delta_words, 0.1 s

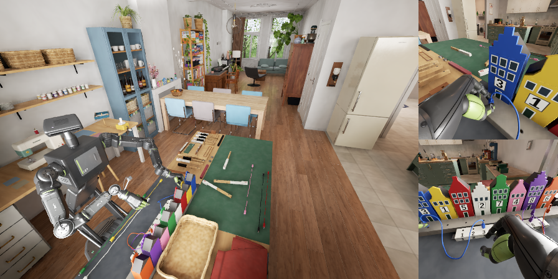R -440 962 810, 42 79 44, 72 0 -69, 10, tips 15 29 124, 15 65 125, 7 44 74, -10 40 66, -21 39 60. L -223 1015 1009, 42 78 -46, -80 8 -60, 0, tips 16 -38 124, 15 -60 126, 6 -45 63, -10 -43 56, -22 -42 50. Base. Camera 1077, -1 51 86, 100 2 0

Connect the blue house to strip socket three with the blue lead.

R right 0 open 1t500499500i500499500m500500500r500500500l500500500 L left 1 down 6 away 1 tipaway 0 close 1t501488496i502512496m500500500r500500500l500500500 B500500500
